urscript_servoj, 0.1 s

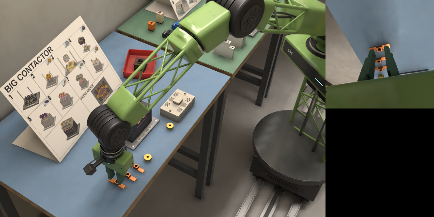R joints -18 60 59 0 60 -20, 1051 331 23, 0 1 -100, 62 -78 0, 24. Torso joints 629. Base. Camera 1154 1017 1024, -24 -66 -71, -94 34 1
servoj([-0.3216, 1.0512, 1.0384, 0.0052, 1.0489, -0.3517])
rq_move(196)
set_torso([0.629])
set_base([0.000, 0.000, 0.0000])

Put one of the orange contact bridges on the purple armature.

servoj([-0.3244, 1.0603, 1.0358, -0.0027, 1.0481, -0.3364])
set_base([0.000, 0.000, 0.0003])
